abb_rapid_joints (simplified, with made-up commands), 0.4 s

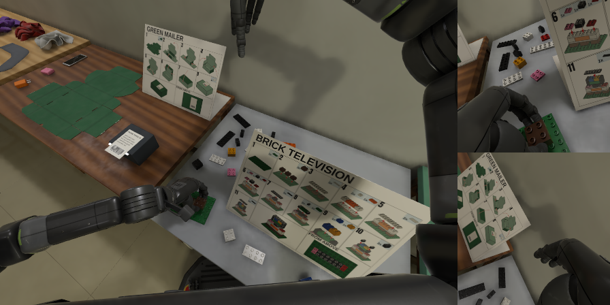R joints 110 22 -79 83 -108 91 -121, 559 -62 436, 0 0 -100, 100 0 0, 96, tips 15 -12 123, 21 106 124, 4 106 125, -13 107 122, -28 104 102. L joints 37 51 -74 132 24 -58 62, 308 73 60, -11 -23 -97, -90 43 0, 26, tips 15 -27 124, 23 -68 125, 6 -68 125, -11 -42 56, -22 -42 51. Torso joints 294. Base. Camera 86 -4 635, 58 -4 -81, -7 -100 0
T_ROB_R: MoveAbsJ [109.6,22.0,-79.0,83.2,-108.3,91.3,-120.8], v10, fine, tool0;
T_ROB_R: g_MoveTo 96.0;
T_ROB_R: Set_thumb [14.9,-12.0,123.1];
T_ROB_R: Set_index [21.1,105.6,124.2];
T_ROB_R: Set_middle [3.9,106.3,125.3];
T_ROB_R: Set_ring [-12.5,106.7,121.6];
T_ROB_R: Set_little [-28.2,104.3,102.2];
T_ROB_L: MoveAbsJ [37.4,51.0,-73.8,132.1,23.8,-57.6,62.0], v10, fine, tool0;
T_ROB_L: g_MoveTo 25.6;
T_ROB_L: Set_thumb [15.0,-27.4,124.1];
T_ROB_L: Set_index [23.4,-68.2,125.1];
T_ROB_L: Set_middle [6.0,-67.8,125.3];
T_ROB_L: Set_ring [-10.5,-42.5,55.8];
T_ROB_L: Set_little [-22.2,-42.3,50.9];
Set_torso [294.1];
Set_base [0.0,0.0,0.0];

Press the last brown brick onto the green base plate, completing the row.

T_ROB_L: MoveAbsJ [35.0,51.4,-74.6,128.8,22.0,-51.6,60.5], v60, fine, tool0;
T_ROB_L: g_MoveTo 10.6;
T_ROB_L: Set_thumb [18.3,-56.3,113.0];
T_ROB_L: Set_index [21.7,-52.7,120.3];
T_ROB_L: Set_middle [5.1,-52.3,119.1];
T_ROB_L: Set_ring [-10.7,-42.7,55.7];
T_ROB_L: Set_little [-21.8,-42.3,50.7];
Set_base [0.0,0.1,0.0];
